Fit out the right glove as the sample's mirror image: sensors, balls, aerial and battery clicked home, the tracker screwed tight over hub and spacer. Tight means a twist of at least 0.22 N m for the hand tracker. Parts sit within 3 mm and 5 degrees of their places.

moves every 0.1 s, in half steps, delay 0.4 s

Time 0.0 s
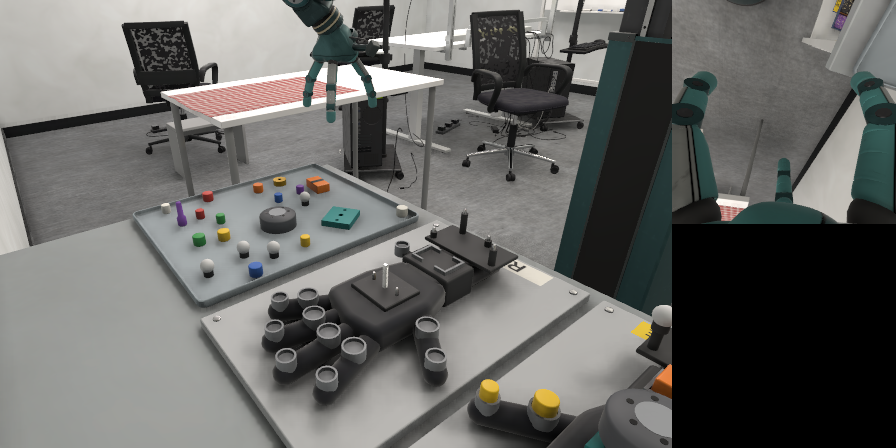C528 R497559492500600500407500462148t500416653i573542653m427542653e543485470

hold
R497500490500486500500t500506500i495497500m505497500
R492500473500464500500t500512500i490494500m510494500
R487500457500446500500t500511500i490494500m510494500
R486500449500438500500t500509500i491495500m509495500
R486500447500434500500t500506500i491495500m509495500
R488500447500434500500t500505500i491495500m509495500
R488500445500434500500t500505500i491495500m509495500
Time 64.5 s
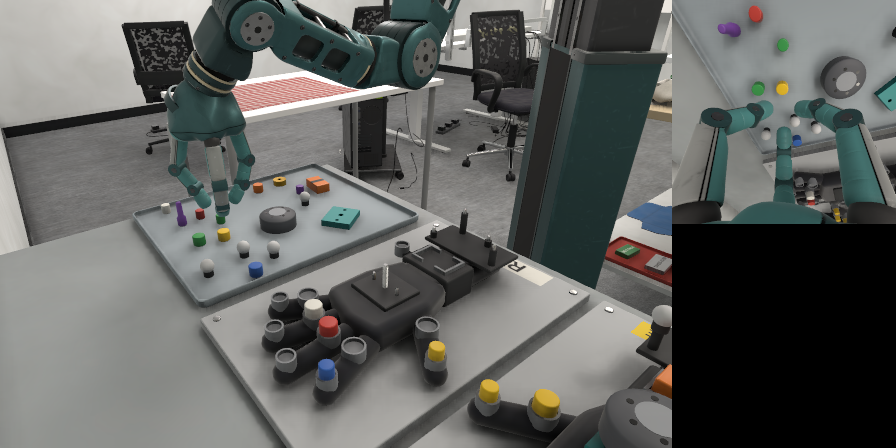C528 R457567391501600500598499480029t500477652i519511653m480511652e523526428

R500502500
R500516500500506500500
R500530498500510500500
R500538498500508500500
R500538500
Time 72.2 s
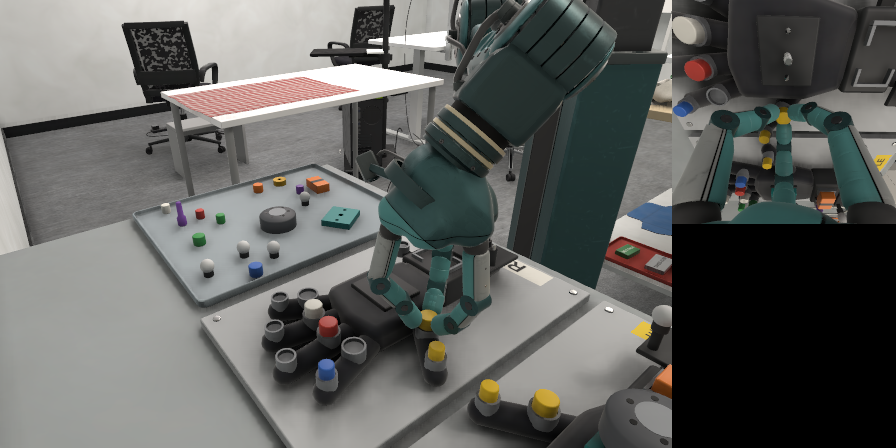C528 R520570333500600500599500512012t500485652i512507652m488507652e547517401

R500494502500502500500t500499500m500500499
R494466502500508500500
R480440502500516500500i502501500m499500500
R451442508500526500500t500499501i502501501m498501501
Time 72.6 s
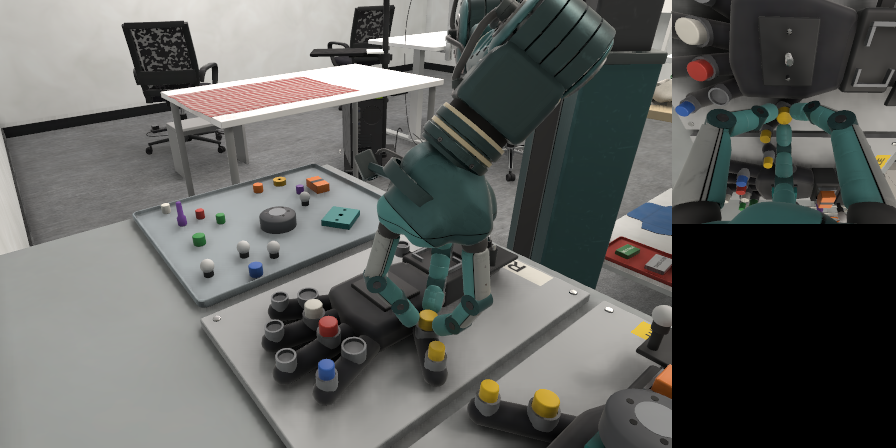C528 R519570333500600500599500512017t500483651i514508652m485508652e547517400

R426462518500534500500t500498501i503501501
R418482528500538500500t500498501m498501501
R421496534502538500500m498501501
R429504539502538500500
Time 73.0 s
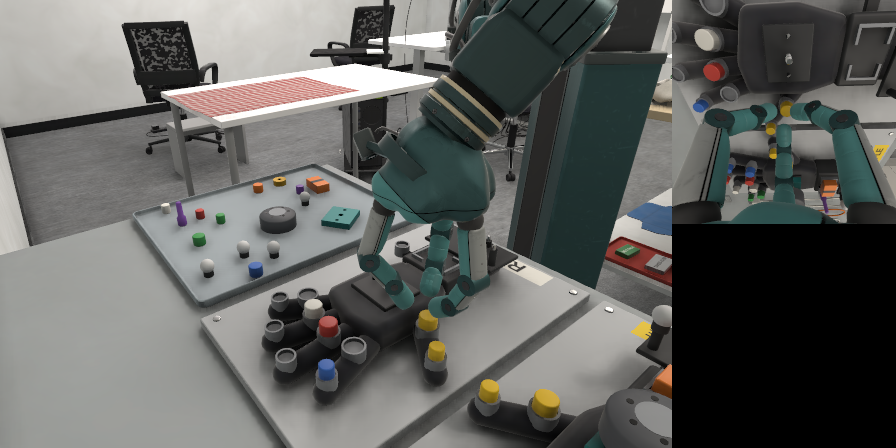C528 R517563333500600500600500506018t500482651i515509651m485509651e546516399

R434508543500538500500
R438514549500538500500
R442516554500538500500
R443518558500538500500
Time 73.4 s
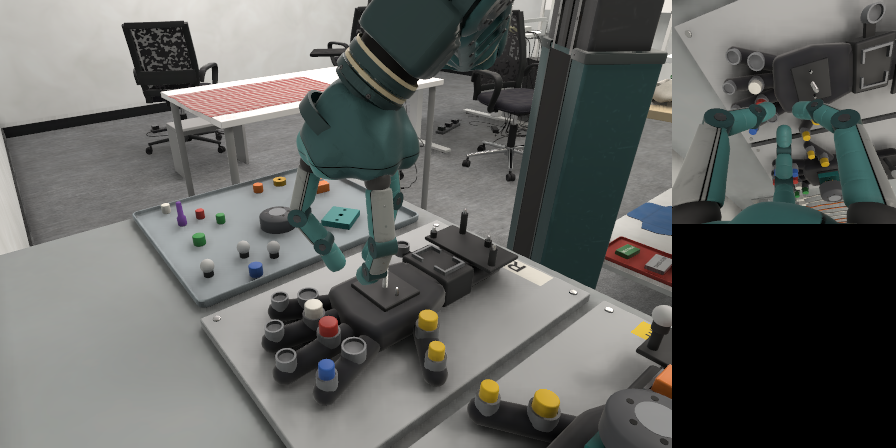C528 R501558339500600500598500479023t500480652i517510652m483510652e538512397

R447520562502540500500
R449524566502538500500
R451526568500536500500
R457526561500530500500
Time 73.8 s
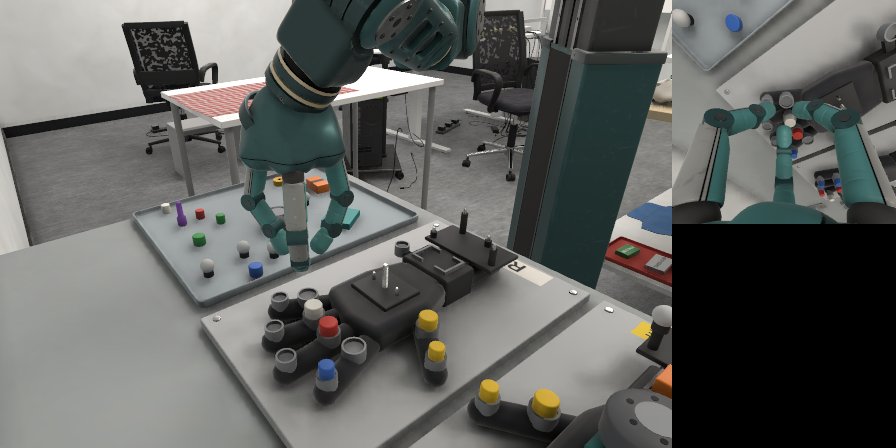C528 R487561349500600500588500452024t500480652i517510652m482510652e530512400

R466524548500522502500
R482514525500512502500
R495504508
R500500500502500500500
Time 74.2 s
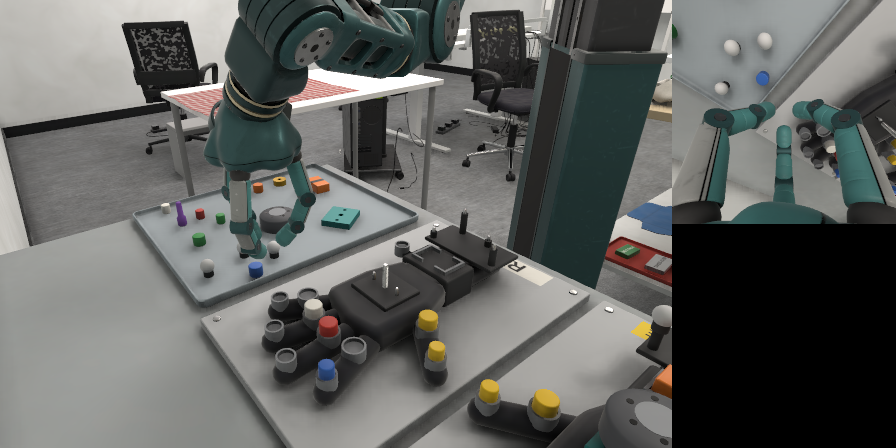C528 R477565361500600500573500432024t500480652i517510652m482510652e524514406

hold
hold
R500514500t500498500i502501500m498501500
R500530500
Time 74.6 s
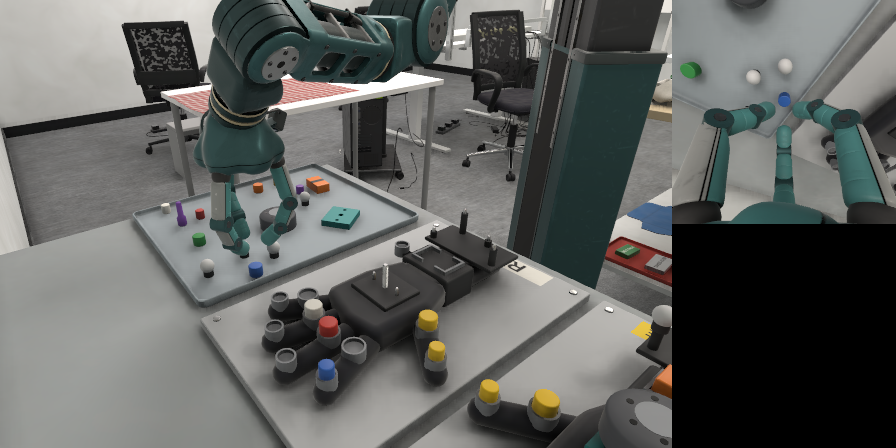C528 R471569369500600499563500422024t500480652i517510652m482510652e522515409

R500538500
R500538500
R500530500
R500518500
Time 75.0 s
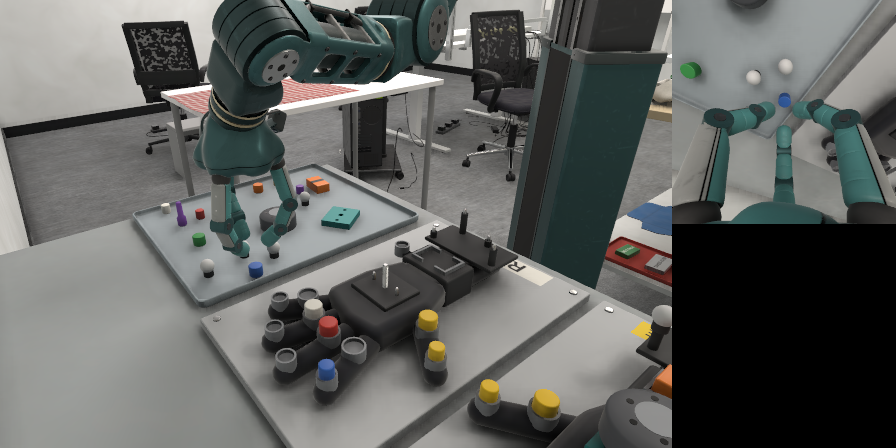C528 R471569369500600500563500422024t500480652i517510652m482510652e522515409

R500508500
hold
hold
Rt500502500i498499500m501499500
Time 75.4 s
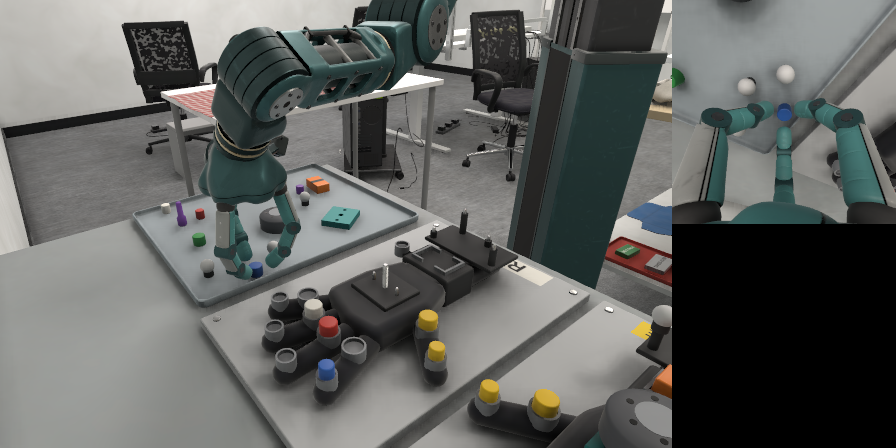C528 R471578369500600500563500422028t500478652i519511652m481511652e521515408

Rt500504500i496498500m503498500
hold
Rt500504500i496498500m503498500
Rt500504500i496498500m503498500
Rt500504500i496498500m503498500
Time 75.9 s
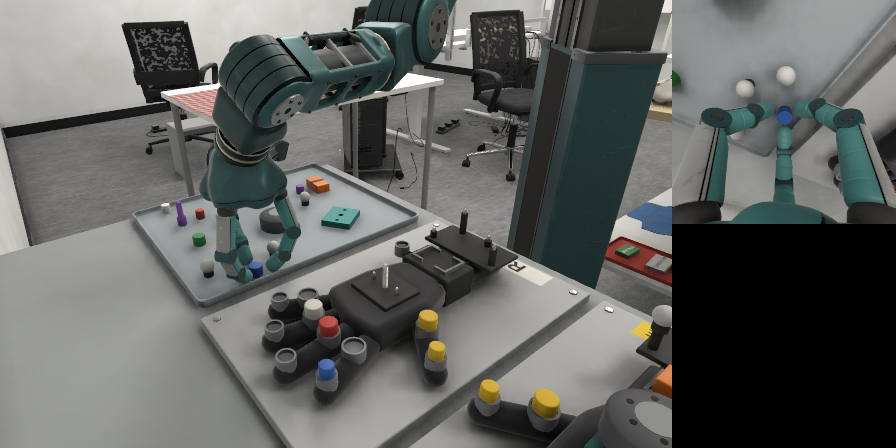C528 R471579369500600500563500422027t500478652i519511652m481511652e521514408

Rt500504500i496498500m503498500
Rt500499500i501500500m504498500
Rt500503498i495497497m504498498
Rt500511494i485492491m513493492
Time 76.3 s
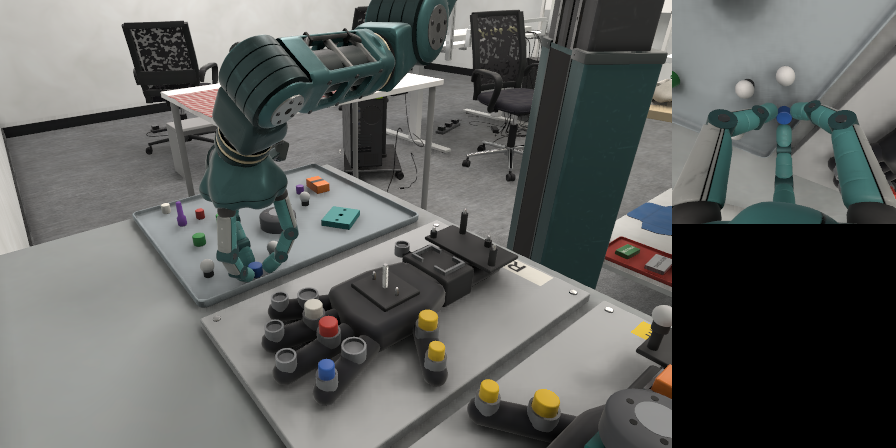C528 R471579369500600500563500422019t500483652i515509652m484509652e521514408

Rt500514493i482489489m516491490
hold
R500494500500498500500
R505472492500492500500
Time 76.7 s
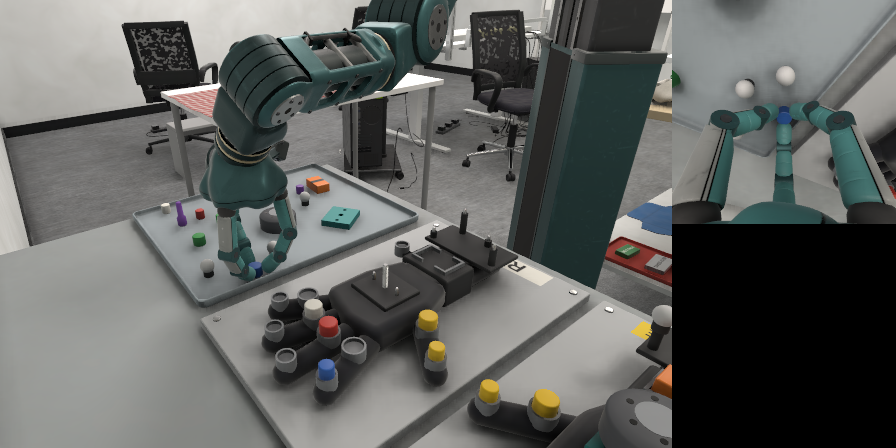C528 R471579369500600500563500422014t500485652i513508652m487508652e521514408

R511452483500484500500
R522450470500474500500
R532460456500466500500
R536468451500464500500
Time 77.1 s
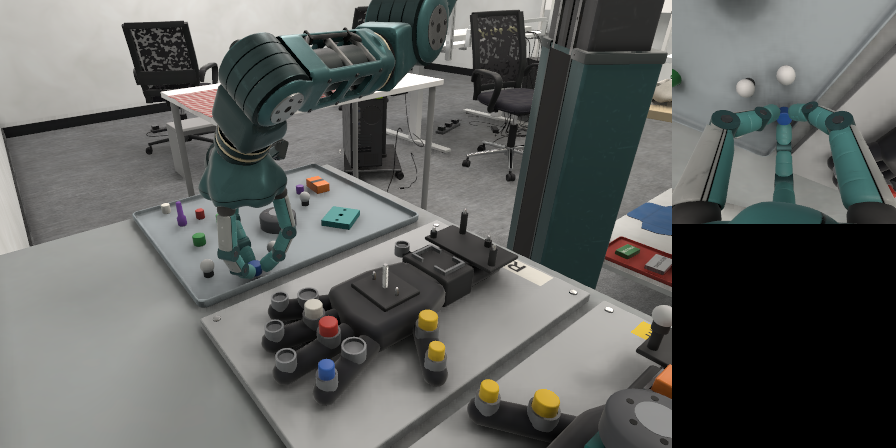C528 R471579369500600500563500423012t500486651i512507652m488507651e521515408

R534474450500464500500
R534480452500464500500
R532482454500462498500
R532484452498462498500
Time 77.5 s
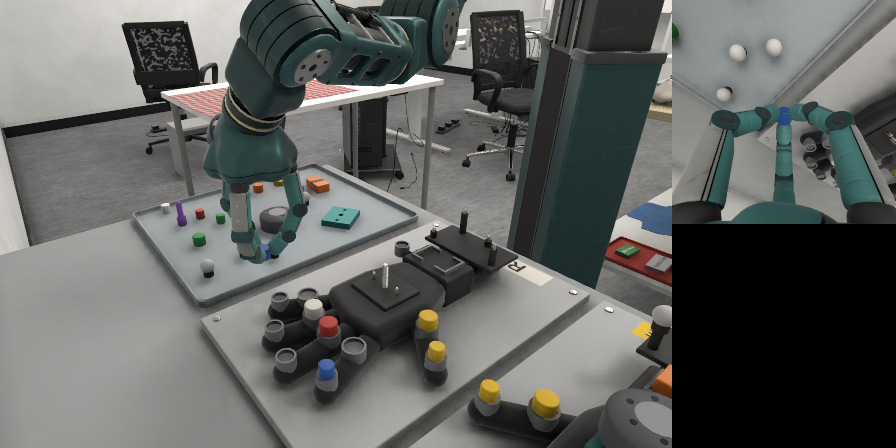C528 R476568362500600500578500438012t500486651i512507652m488507651e525515407

R532484454498464500500
R534486454500464500500
R534488452500464500500
R534490450498462500500
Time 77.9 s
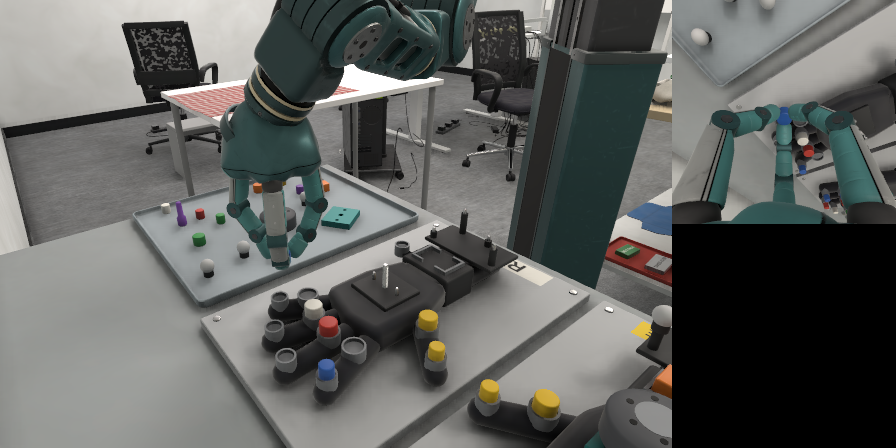C528 R484564351500600500593500462012t500486651i512507652m488507651e529514403

R534490450498462500500
R538494447500464500500
R538498445500466500500
R534504452498472500500
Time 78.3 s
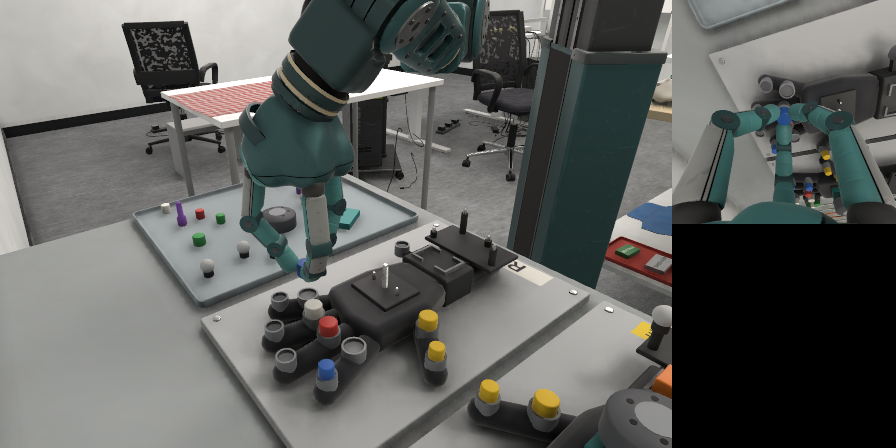C528 R491561341500600500599500489012t500486651i512507652m488507651e533513400

R527510464498478500500i484489490
R514508481500488500500i484489490
Ri484489490
Ri484489490
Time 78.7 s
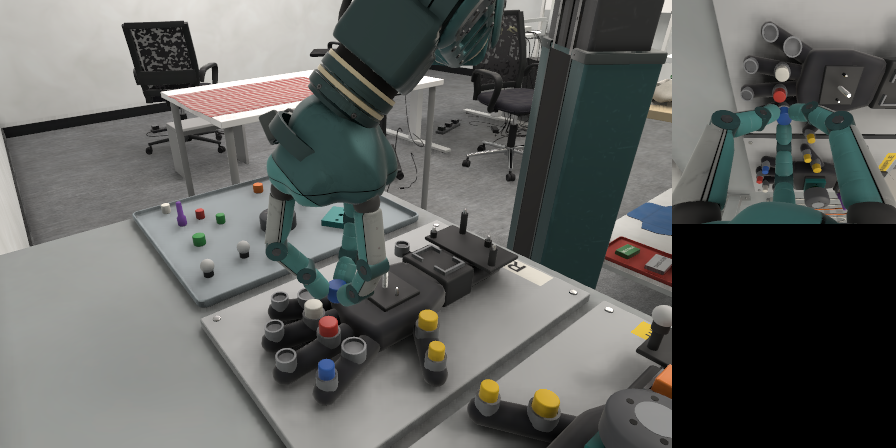C528 R499560330500600500599500515012t500486651i512507652m488507651e536510395

Ri484489490
Ri484489490
Ri484489490
R500508500i484489490
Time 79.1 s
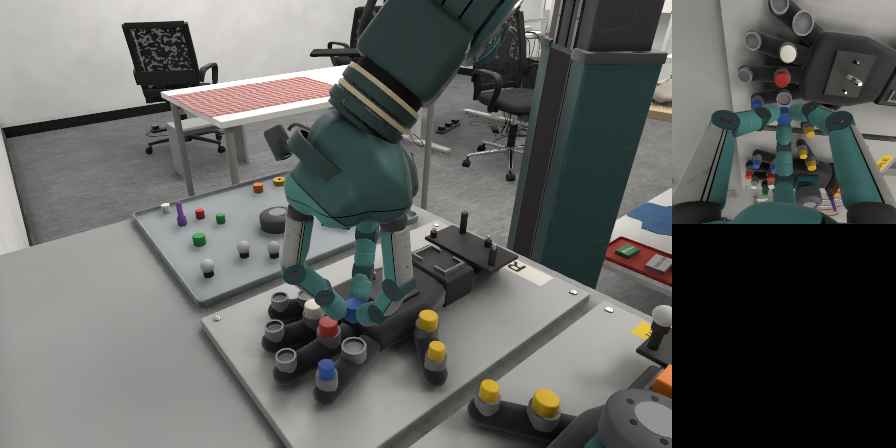C528 R502561326500600500597500523012t500486651i512507652m488507651e538508393

R500524502i484489490
R498534504i484489490
R498534502i484489490
R500526500i484489490
R500518500i484489490
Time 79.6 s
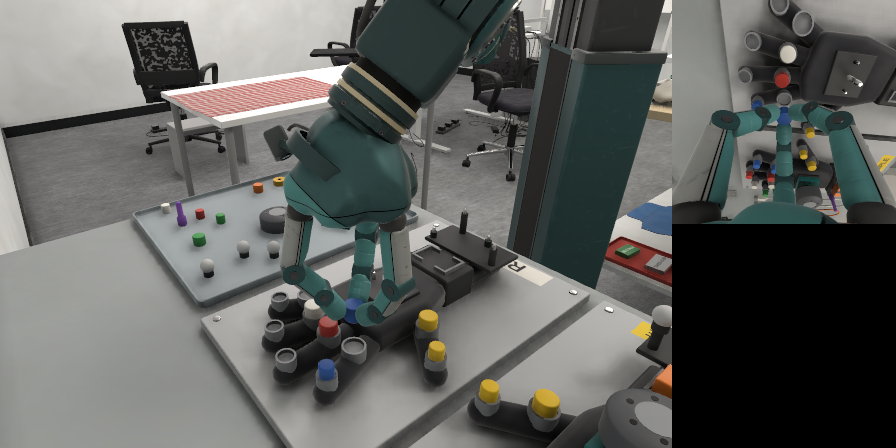C528 R501562326500600500597500522012t500486651i512507652m488507651e538508393

R500512500i484489490
R500510502i484489490
R500506502i484489490
Rt500513494i483488489m516491490
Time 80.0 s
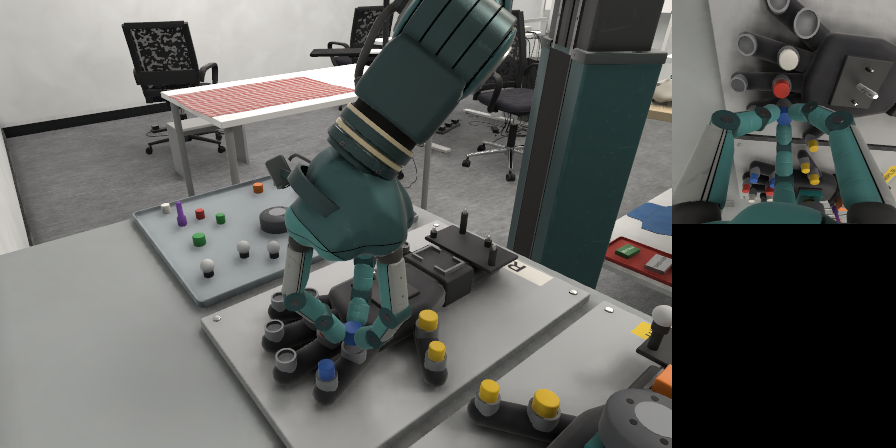C528 R501568327500600500597500522012t500486651i512507652m488507651e537508393

Rt500515492i481487487m518489488
Rt500517491i479485485m520488486
Ri478485485m521488486
R500510502t500527482i467479471m532481472
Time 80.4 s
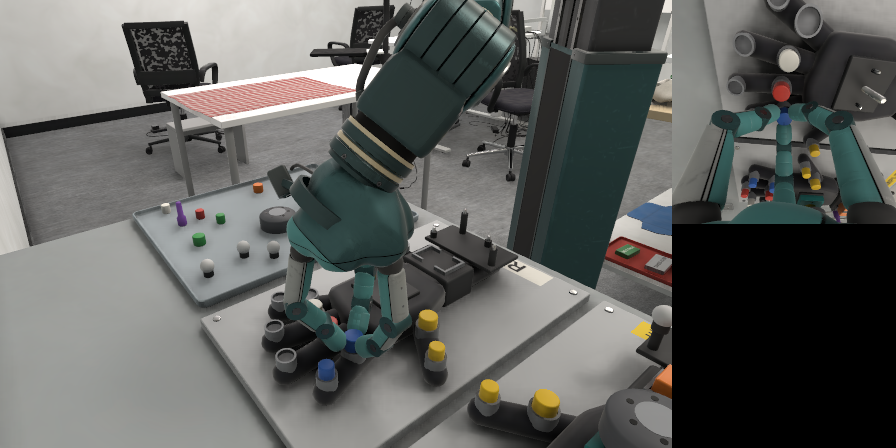C528 R501570326500600500597500522012t500486651i512507652m488507651e537508393

R502522504t500538469i456473450m543475452
R502532506t500538468i456473448m543475451
R503542508t500538469i456473448
R503546508
R503548508i455474449m542476453
R502538506
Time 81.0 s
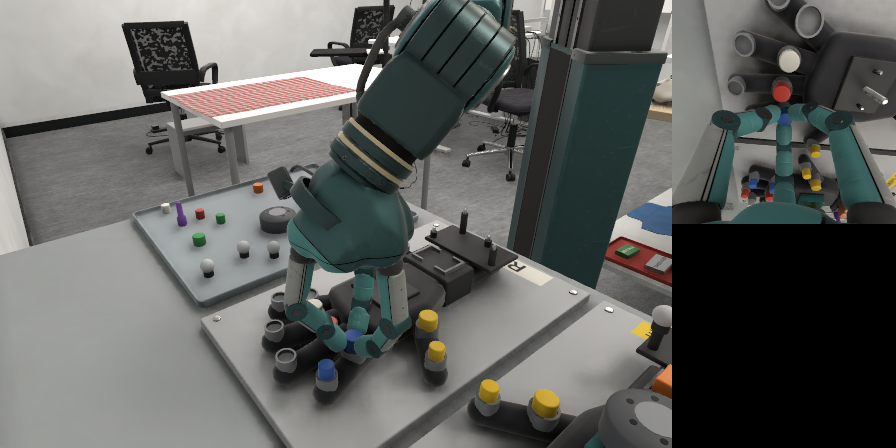C528 R501571326500600500597500522010t500487651i512507651m488507651e537508393

R500516502
R500502500
R500498500
R500496502
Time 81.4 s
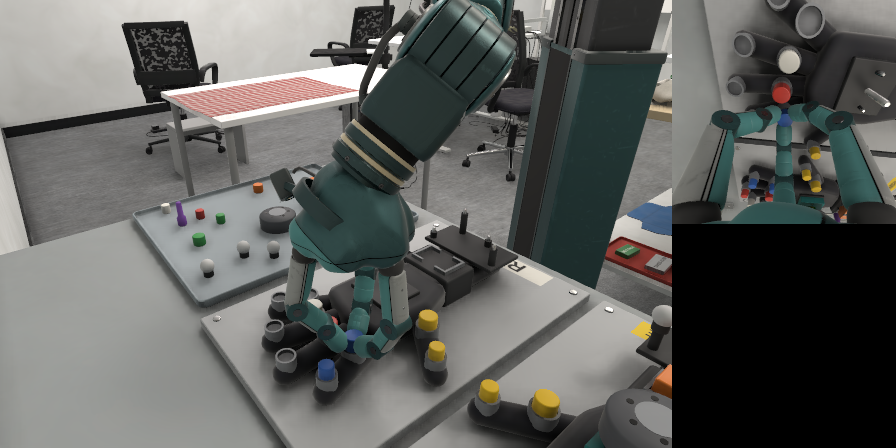C528 R501571326499600498597502522010t500488650i512507651m489506649e537507393

hold
Rt500536471i456475452m541476456
Rt500532477i460477461m537479465
Rt500533476i459476459m538478463
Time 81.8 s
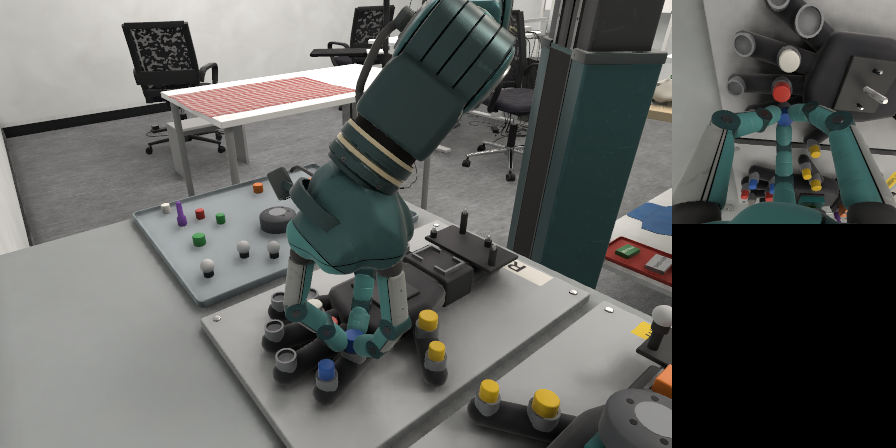C528 R501571326500600501597500522010t500488650i512507651m489506649e537508393

Rt500529481i463479467m534480470
R500498500t500528481i464479468m534481471
R500496500
hold
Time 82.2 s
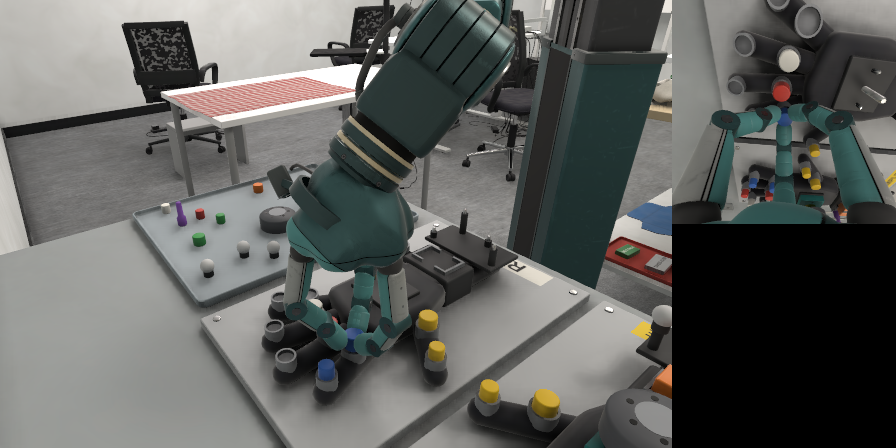C528 R501570326500600500597500522010t500487650i512507651m489507650e537508393

hold
hold
R500494500t500524485i468482475m529483477
R500490500t500521488i472484480m525485482
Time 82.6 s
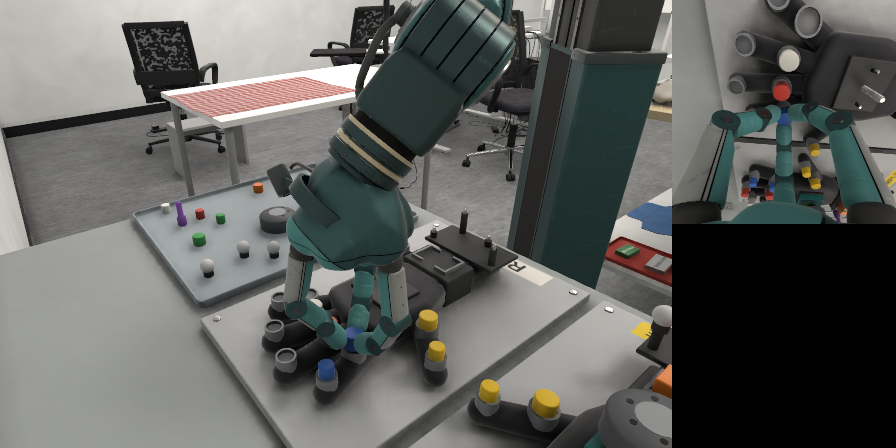C528 R501570326500600500597500522010t500487651i512507651m488507650e537508393

R500492502t500518490i475486483m523487485
Rt500516491i477487485m520488486
R500500500t500515492i479488486m519489487
Ri480488487m518489488
Rt500514493i481489488m517490489
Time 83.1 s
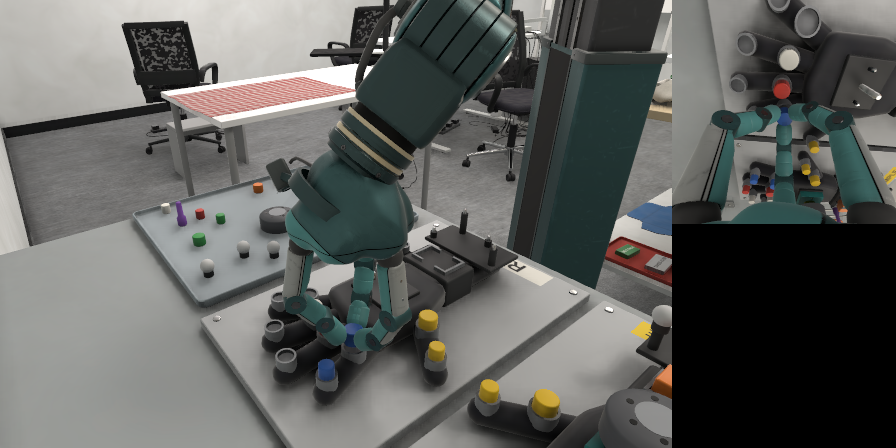C528 R501569326500600500597500522011t500487651i512507652m488507651e537508393

R500506500t500513494i482489489m516490490
R500512500i482490489
R500512500m516490490
R500510500m515491490
Ri483490490
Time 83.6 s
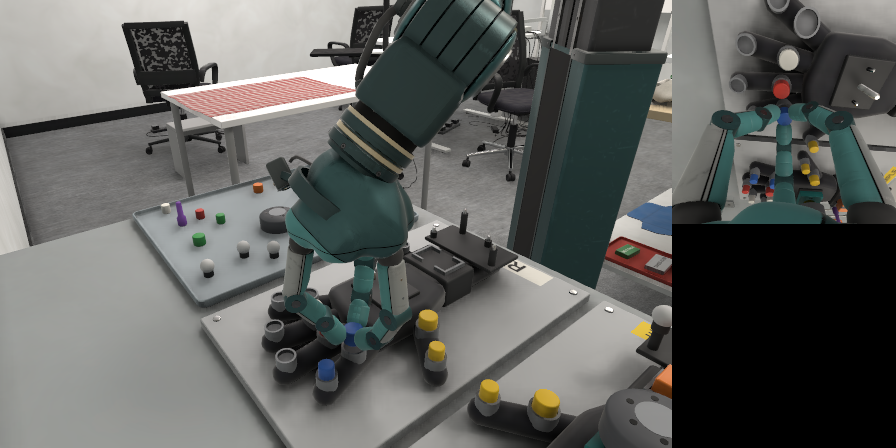C528 R501569326500600500597500522012t500486651i513507652m488507651e537508394

R500506500t500514492i481489488m518489489
Rt500516491i479487486m520488487
Rt500518490i477486484m522487485
Rt500513493i482489489m517490489
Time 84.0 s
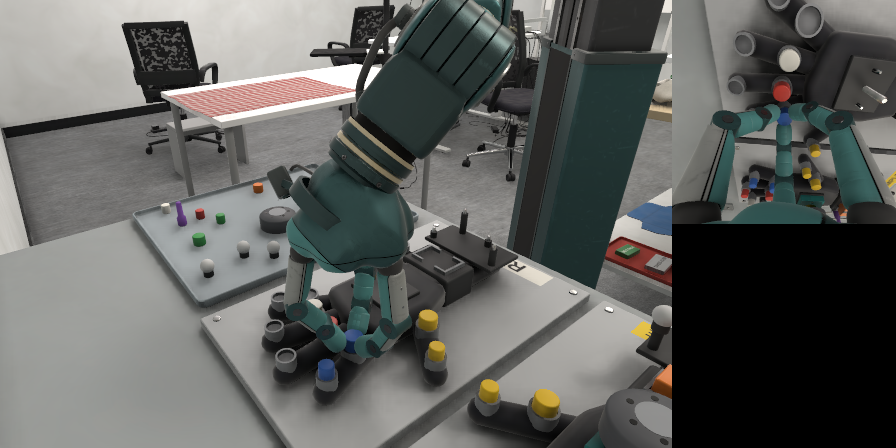C528 R501571326500600500597500522012t500486652i513507652m488507651e537508393

Rt500504498i494496497m506496497
Rt500499500i501500500m499500500
Rt500499500m499501500
Rt500498500i501501500m499501500
Rt500498500i502501500m498501500
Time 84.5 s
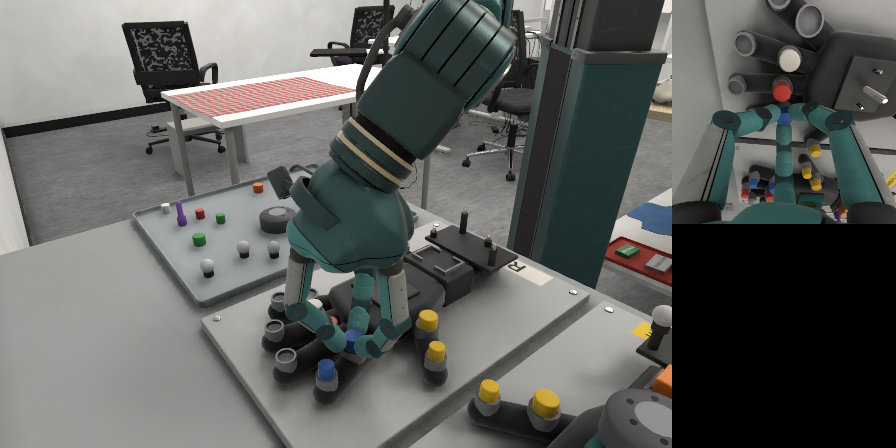C528 R501571326500600500597500522011t500487651i513507652m488507651e537508393

Rt500498500
hold
hold
R500494502m501500500
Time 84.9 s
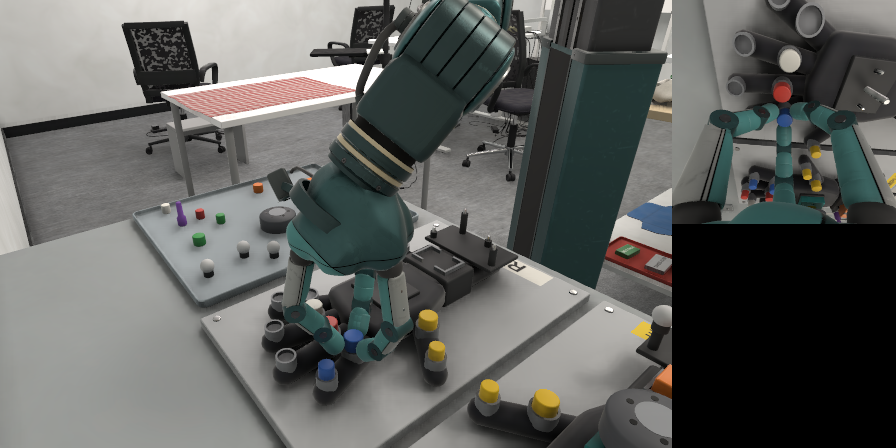C528 R501571326500600500597500522016t500484652i514508652m486508651e537508393

R500490500
R500492500i502501500
Rt500498500m499501500
Rm498501501
Rm498501501
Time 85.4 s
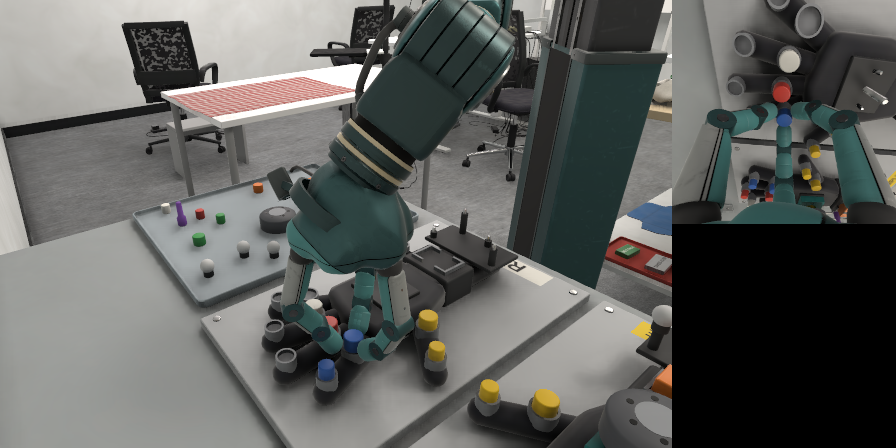C528 R501571326500600500597500522019t500482652i516509652m485509651e537508393

Rt500502501i498499500m500500501
Rt500503501i496498501m503498501
Rt500504500i496498500
Rt500505500i496497500m504497500
Rt500505500i495497500m505497500
Rt500507497i490494495m510494495
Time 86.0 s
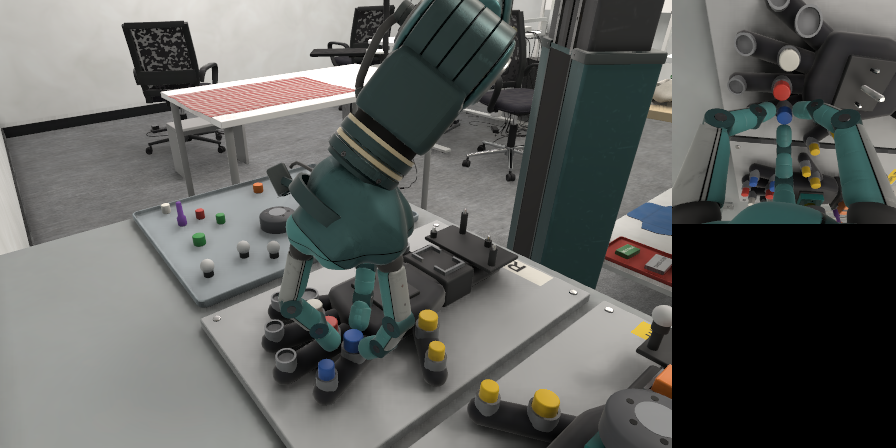C528 R501570326500600500597500522022t500481652i517510652m484509652e537508393

Rt500523485i470483476m530483476
Rt500536471i457475453m543475453
R500502500t500539466i455474445m545474445
R500514502t500538468i455474447m545474447
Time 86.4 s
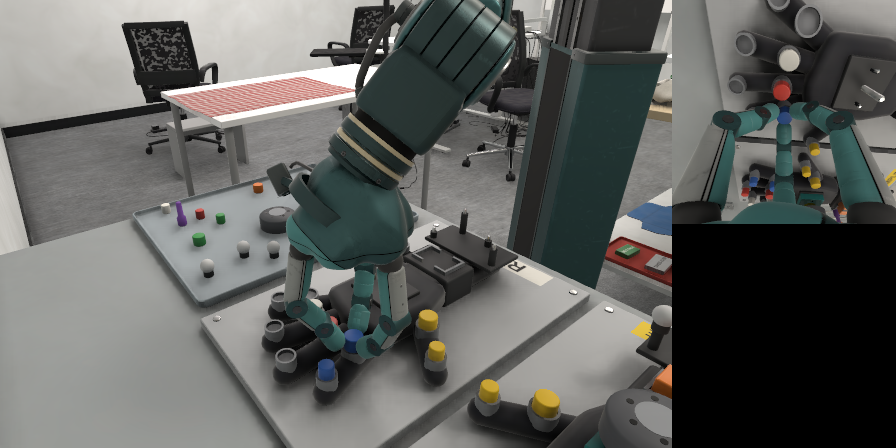C528 R501570326500600500597500522014t500485653i514508654m487508654e537508393

R502528504
R504536506t500537469
R503546508
R503550508
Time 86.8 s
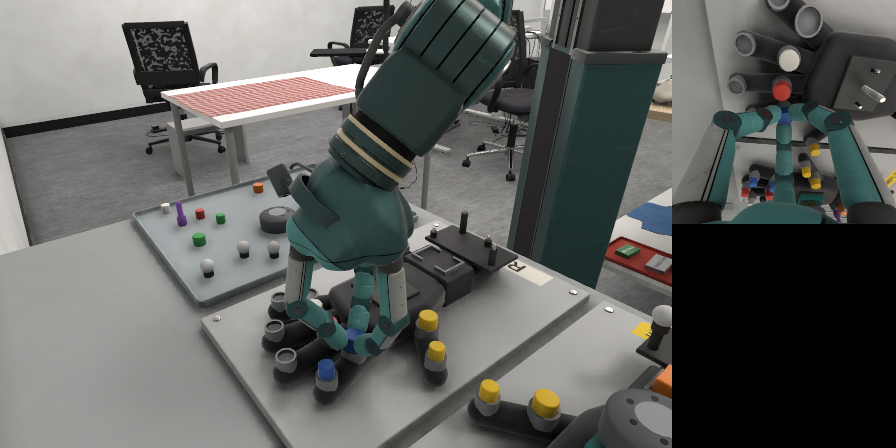C528 R501570326500600500597500522010t500488651i512507652m489507652e537508393

hold
R502530506i456474450m544475449
R500508502
R500500502
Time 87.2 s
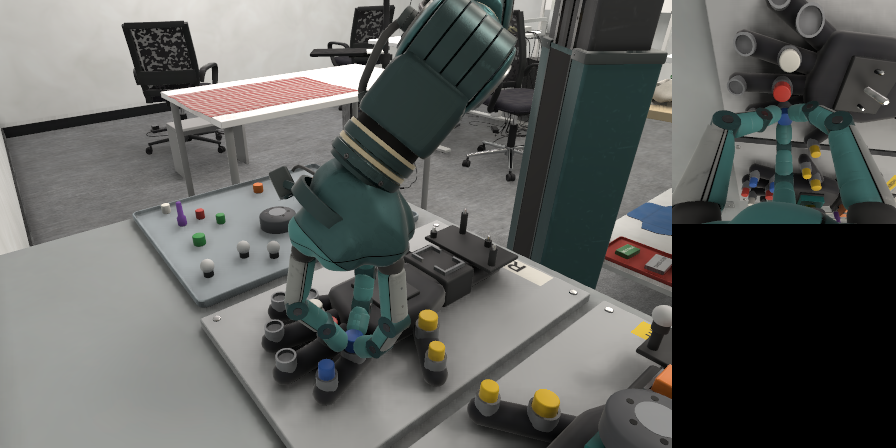C528 R501571326499600498597502522010t500488650i512507651m489507651e537507393

R500498502
R500496502
hold
hold
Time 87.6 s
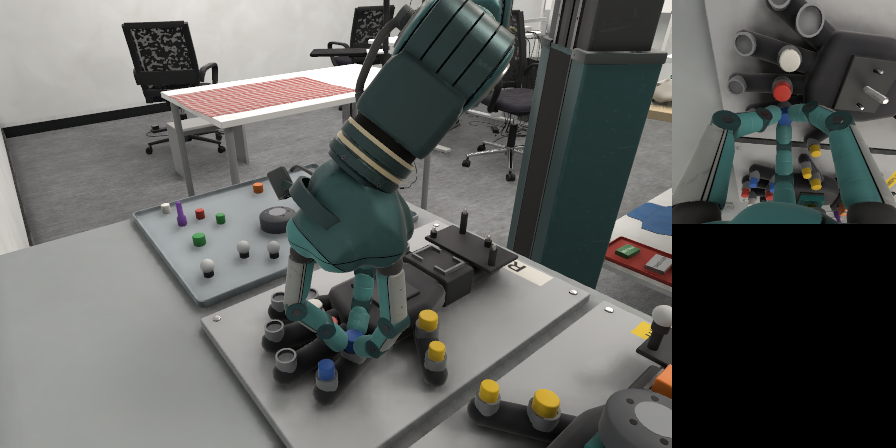C528 R501571326500600500597500522010t500488650i512507651m489506651e537508393

hold
R500500500
R500498502
hold
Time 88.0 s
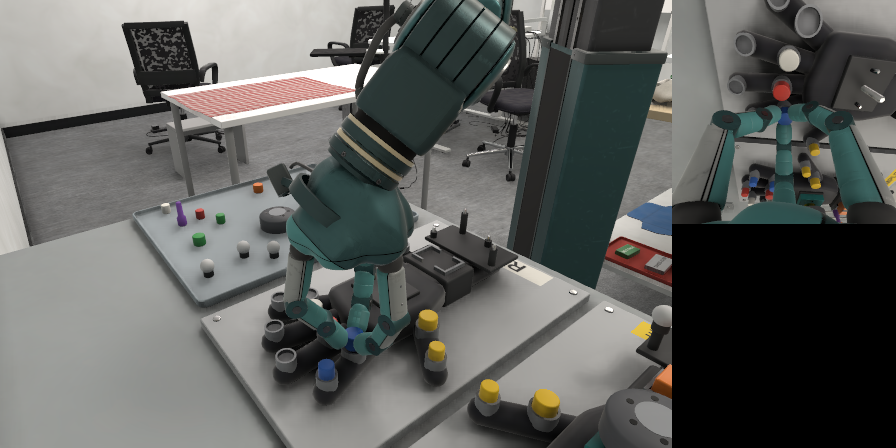C528 R501570326500600500597500522010t500488650i512507651m489506651e537508393

R500498500
hold
hold
R500494500t500536471i457475452m543475452
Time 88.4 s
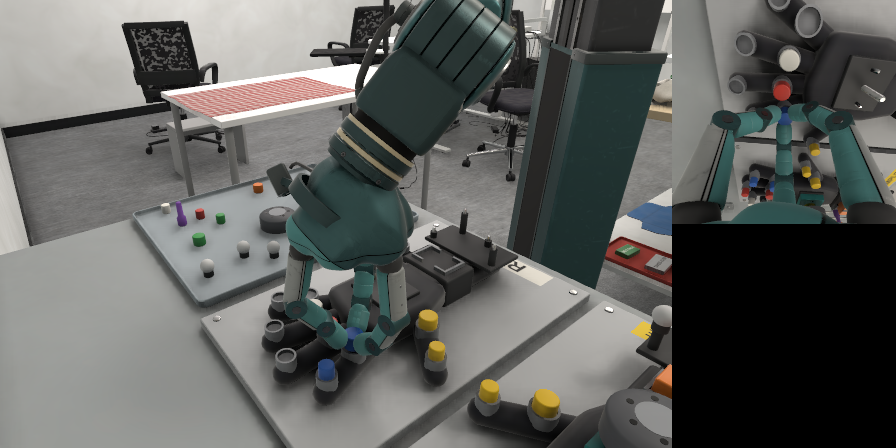C528 R501570326500600500597500522010t500488650i512507651m489506651e537508393

R500490502t500532477i460477461m539477461
R500492502t500527482i465480469m535480469
Rt500524485i468482474m531482474
Rt500522487i470483477m529483477
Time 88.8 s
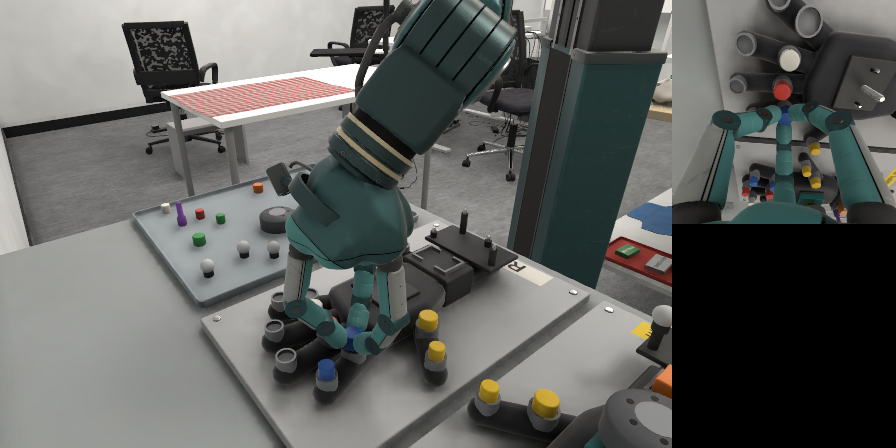C528 R501570326500600500597500522010t500488650i512507651m489506651e537508393

Rt500520488i472484479m527484479
Rt500519489i474485481m526485481
R500506500t500518490i475485482m525486482
R500512500m524486483
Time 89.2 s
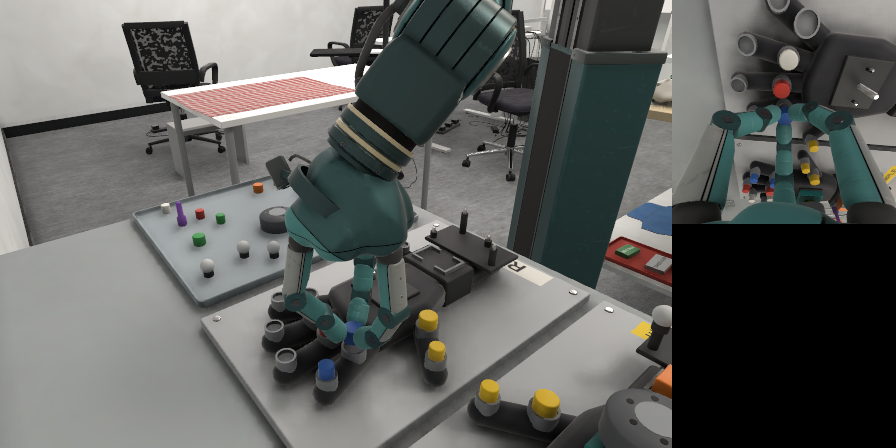C528 R501568327500600500597500522010t500487651i512507651m488507652e537508393

R500512500i476486483
R500510500t500517490
R500506500
Rm523487484
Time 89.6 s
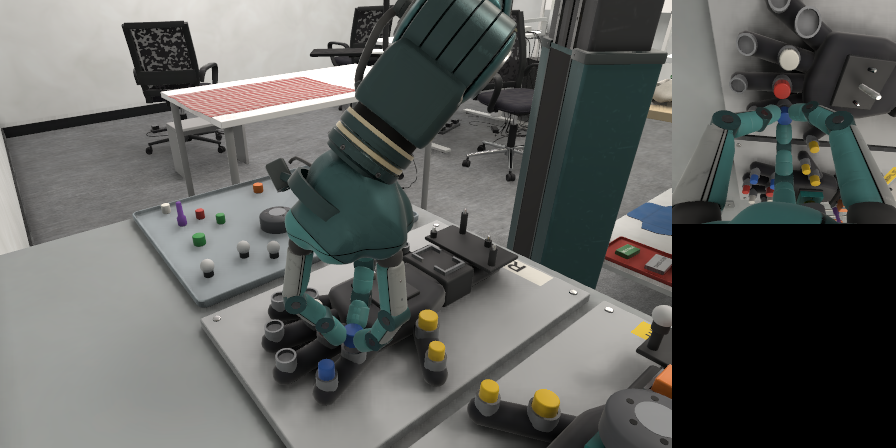C528 R501569326500600500597500522011t500487651i513507652m488507652e537508393

hold
hold
Rt500509496i487493493m512493493
Rt500499500i499500500m501500500
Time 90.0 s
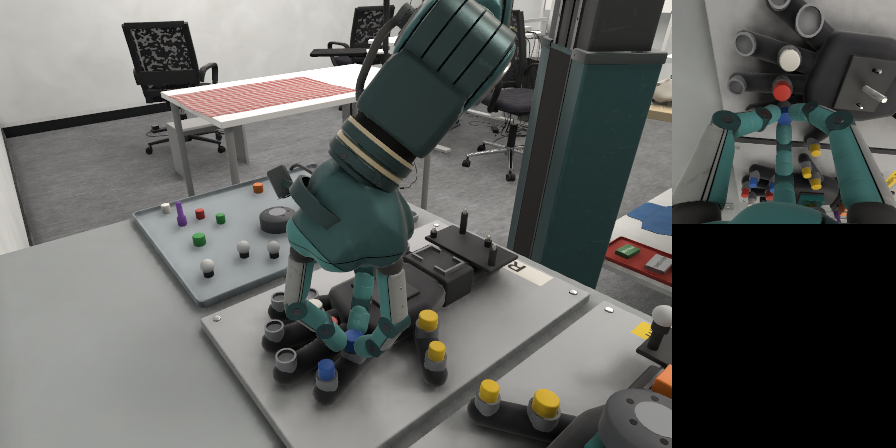C528 R501570326500600500597500522011t500487651i513507652m488507652e537508393

Ri501500500m499500500
Rt500499500i501501500m499501500
Rt500498500i501501500m499501500
R500504500t500497500i502501500m498501500
Ri502501499
Rt500499500
Rt500499500i501501500m498501500
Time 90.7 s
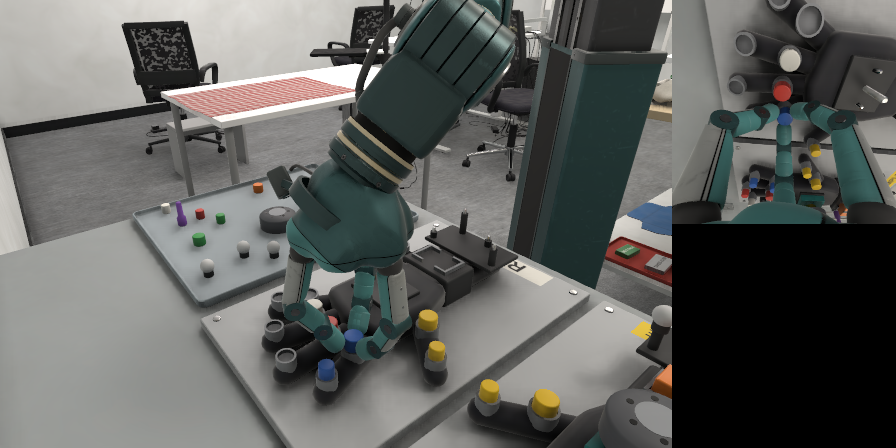C528 R501571326500600500597500522016t500485652i515509652m486508652e537508393

hold
R500490500
R500474500
R500472500t500499500
R500484502
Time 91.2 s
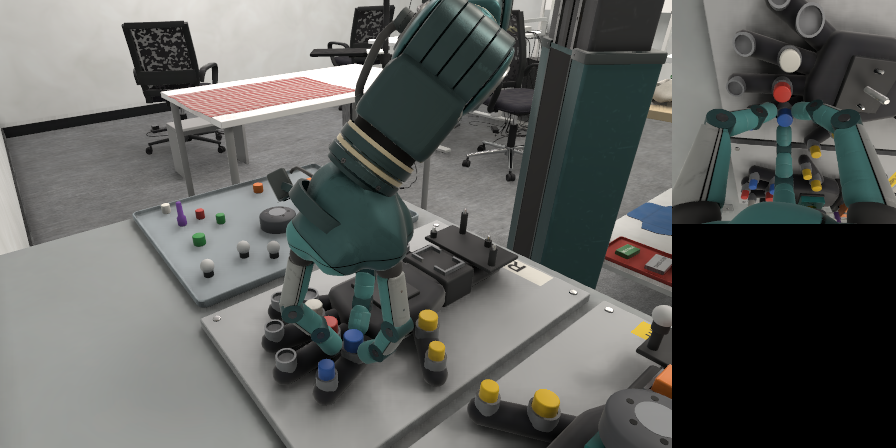C528 R501571326500600500597500522021t500482652i516509651m484509652e537508393

Rt500499501
Rt500499501m499500500
hold
Rt500505500i497498500m504498500
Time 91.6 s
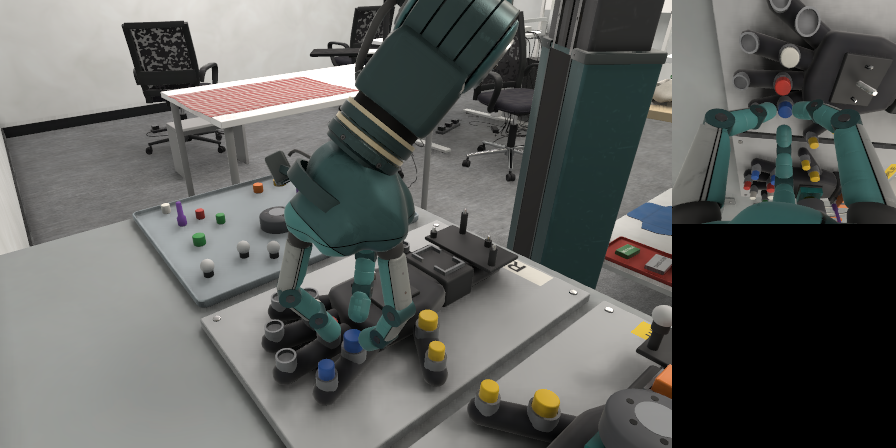C528 R501567326500600500597500522022t500481652i517510652m483510652e537508393

hold
Rt500505500i497498500
Rt500505500i496498500m504498500
Rt500505500m504498500
Rt500505500i496498500m504498500
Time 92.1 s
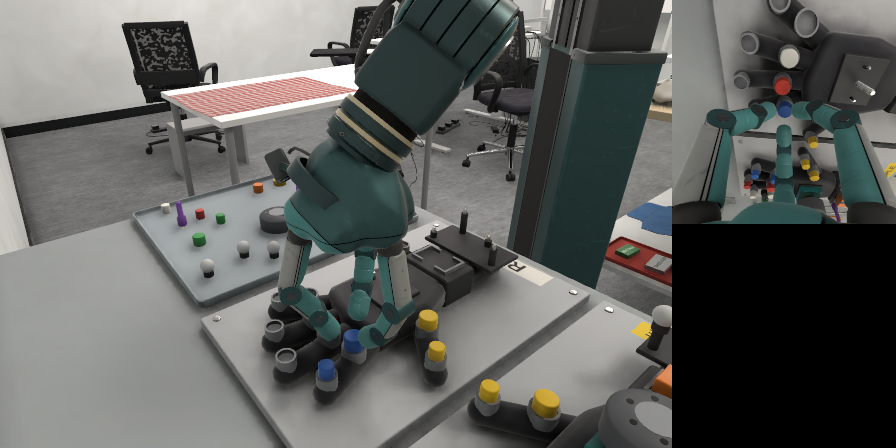C528 R501567326500600500597500522019t500483653i516509652m484509652e537508393

Rt500505500i496498500m504497500
Rt500505500i496498500m504497500
Rt500505500i496498500m505497500
Ri496498500m505497500
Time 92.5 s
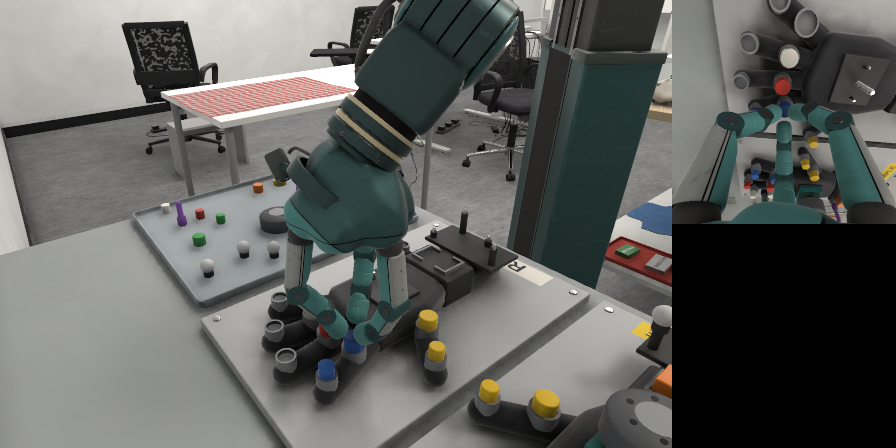C528 R501567326500600500597500522010t500488653i512507652m488507653e537508393

R500502500i495497500
R500504500t500505498i496498498m505497497
R500512500t500506497i495497497m506496496
R502522502t500505497
